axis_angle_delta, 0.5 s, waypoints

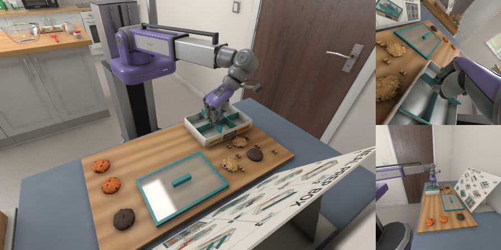R 705 -12 74, -2 -1 -100, -11 -99 1, 0, tips 14 41 122, 24 55 121, 6 53 123, -8 29 64, -17 31 57. Base. Camera 1093 -429 511, -62 47 -63, 60 80 0

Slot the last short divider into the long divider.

position: 0.0 0.0 -0.3; rotation: 0.04 0.71 0.70 0.4; gripper: 0.0; thumb: 0.1 1.4 -0.6; index: -0.1 -0.6 -0.2; middle: 0.0 -0.8 -0.4; ring: 0.0 0.0 -0.1; little: 0.0 0.0 0.1
base: 0.0 0.0 0.0
